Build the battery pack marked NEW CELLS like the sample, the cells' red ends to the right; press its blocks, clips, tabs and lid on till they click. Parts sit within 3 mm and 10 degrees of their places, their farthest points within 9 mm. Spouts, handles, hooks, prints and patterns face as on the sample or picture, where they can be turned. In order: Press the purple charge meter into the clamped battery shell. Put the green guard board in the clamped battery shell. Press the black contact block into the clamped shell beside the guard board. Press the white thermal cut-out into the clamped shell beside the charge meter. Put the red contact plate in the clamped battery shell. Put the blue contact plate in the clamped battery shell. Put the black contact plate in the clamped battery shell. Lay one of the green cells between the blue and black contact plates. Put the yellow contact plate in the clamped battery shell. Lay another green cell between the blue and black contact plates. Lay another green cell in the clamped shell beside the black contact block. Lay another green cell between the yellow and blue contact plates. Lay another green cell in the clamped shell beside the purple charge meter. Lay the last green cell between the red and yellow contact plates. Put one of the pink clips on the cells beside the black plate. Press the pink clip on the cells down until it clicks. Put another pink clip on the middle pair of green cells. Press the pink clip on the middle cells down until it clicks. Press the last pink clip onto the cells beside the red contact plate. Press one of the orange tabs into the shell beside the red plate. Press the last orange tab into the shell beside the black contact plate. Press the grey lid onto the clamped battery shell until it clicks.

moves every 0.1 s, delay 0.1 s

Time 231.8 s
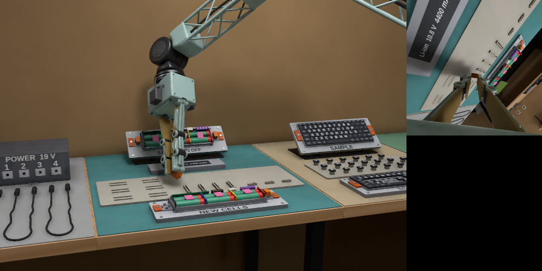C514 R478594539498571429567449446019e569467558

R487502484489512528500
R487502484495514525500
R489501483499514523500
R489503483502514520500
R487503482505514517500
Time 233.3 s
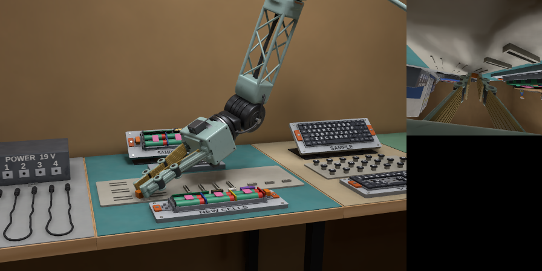C514 R464600520427542446559500419019e571457548

R500500500500500500510
hold
hold
hold
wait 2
R500498499503500496500
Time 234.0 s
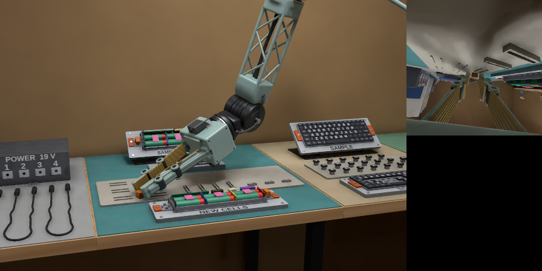C514 R464600520427542446559500419029e571457548

R500496499506500492500
R499493498509500487500
R498494499512500483500
R498492498513500482500
R498493499512501484500
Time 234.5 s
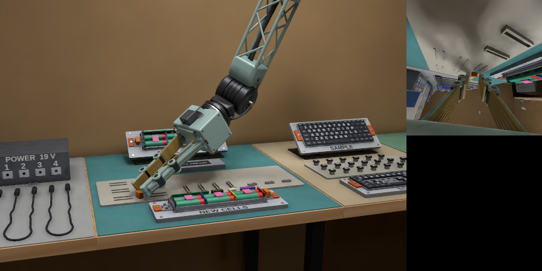C514 R463598519439565454560499420029e577445537

R498496499511501487500
R498496499509500489500
R498497498508500489500
R498496499508500489500
R497496498509500489500
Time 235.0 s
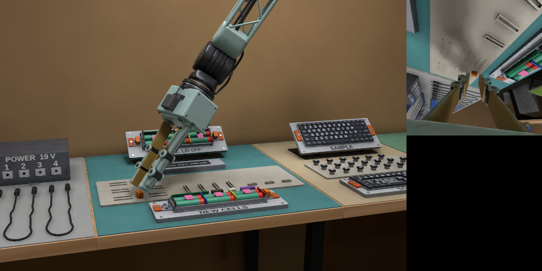C514 R462596519453581464559499420029e579440528

R498497498509501489500
R498498498509501489500
R498498498508500489500
R497498498508500489500
R498498498509500489500
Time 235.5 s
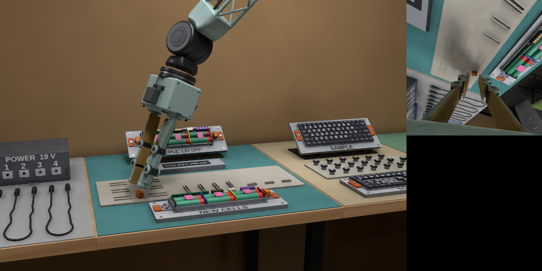C514 R461594518470593477559499420029e575441520

R498498498509500489500
R497499497510500486500
R495500495513500482500
R495500495512500484500
R496503497508501491500
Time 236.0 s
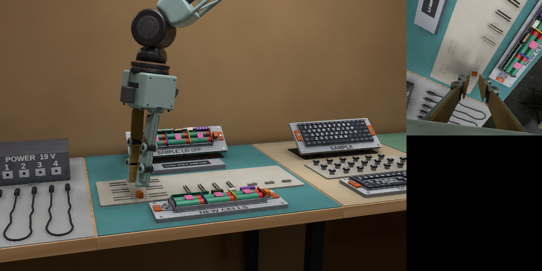C514 R458592516497600496559499419029e565452510

R499504499504500496500
hold
hold
hold
hold
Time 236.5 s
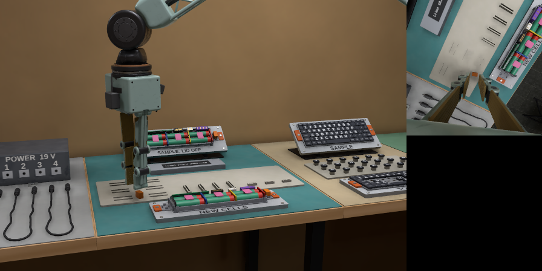C514 R458593516500600500559500419029e563455508

hold
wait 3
R499506499
R498512499
R498515500500499500500
R499512500
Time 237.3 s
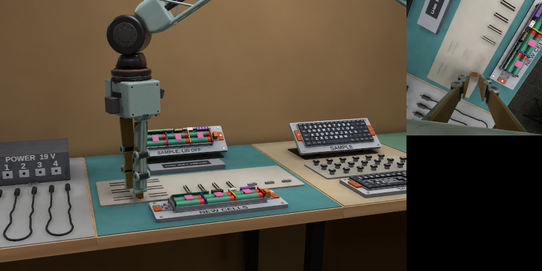C514 R458598516500600500560500420029e561458508

R500506500
R500503500
hold
R500500500
R500500500500500500481
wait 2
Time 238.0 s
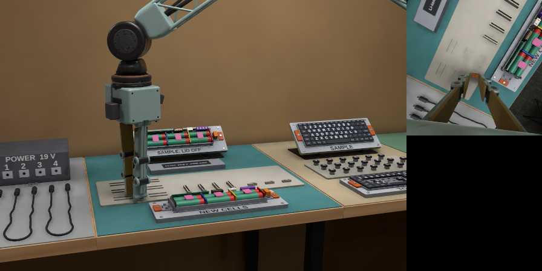C514 R458599516500600500560500420029e561458508

hold
hold
hold
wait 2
R501494499
R502487498500502500500
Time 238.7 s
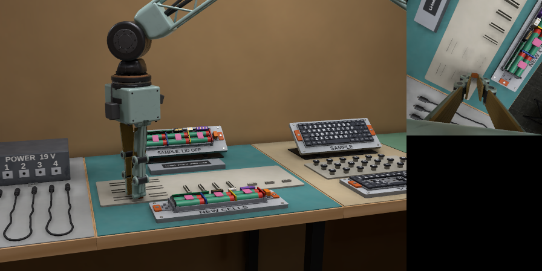C514 R458599516500600500560500420019e561458508

R509481489500507500500
R518481480500512500500
R527486470500516499500
R530494466500519499500
R528501468500517499500
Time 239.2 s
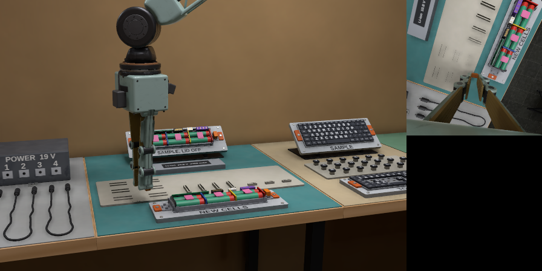C514 R466591506499600500543501410019e570445501

R523504475499512499500
R514507485499507498500
R506509493499503498500
R501506498
hold
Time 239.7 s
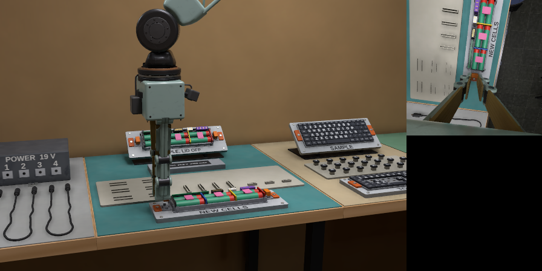C514 R475594497500600500528500404019e572443497

hold
hold
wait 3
R499502500
R499504500
R499507500
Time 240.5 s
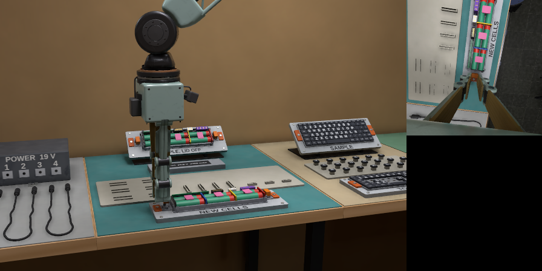C514 R474595497500600500528500404019e572443497

R500508500
R500509500
R500508500
R499506500
hold
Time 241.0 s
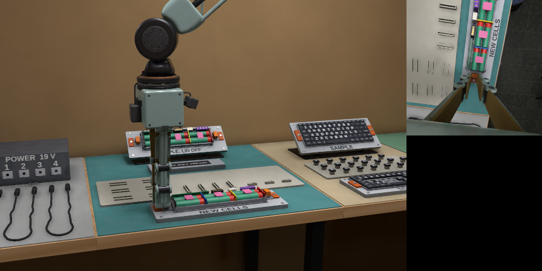C514 R475598497501600500528500404019e570445497

R499503500
R499501500
R499500500
hold
hold
R499500500500500500510
